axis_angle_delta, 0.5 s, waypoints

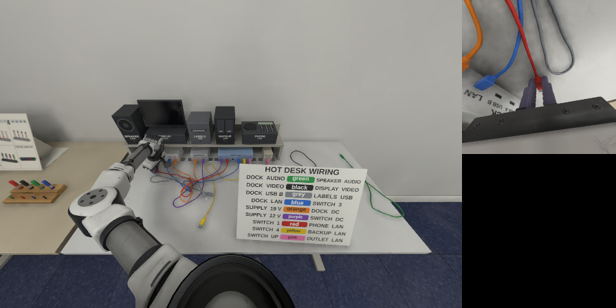R 803 409 15, 10 31 -94, -96 30 0, 13. Base. Head 0 43. Camera 253 0 646, 73 0 -68, 0 -100 0

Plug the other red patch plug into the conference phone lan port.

position: 0.0 -2.0 6.1; rotation: 0.03 -0.02 -1.00 5.4; gripper: 0.0
